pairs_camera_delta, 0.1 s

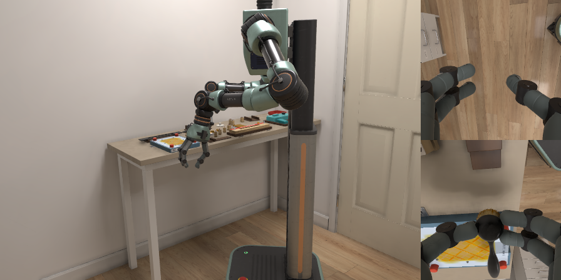R -42 -55 2028, -19 98 9, 58 18 -79, 20, tips 0 -21 129, 12 17 130, -12 16 130. L -69 85 1358, -24 96 14, 84 13 53, 35, tips 0 27 146, 12 -26 147, -12 -25 146. Base. Camera 539, -3 -97 -26

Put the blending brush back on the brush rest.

R: position x=-1 y=+0 z=+0 grip=-14 thumb thumb_x=+0 thumb_y=+15 thumb_z=-7 index index_x=+0 index_y=-15 index_z=-8 middle middle_x=+0 middle_y=-13 middle_z=-7 | L: position x=+0 y=+0 z=+0 grip=+1 thumb thumb_x=+0 thumb_y=+0 thumb_z=+0 index index_x=+0 index_y=+0 index_z=+0 middle middle_x=+0 middle_y=+0 middle_z=+0 | base forward=-1 left=-1 turn_left=+0.0
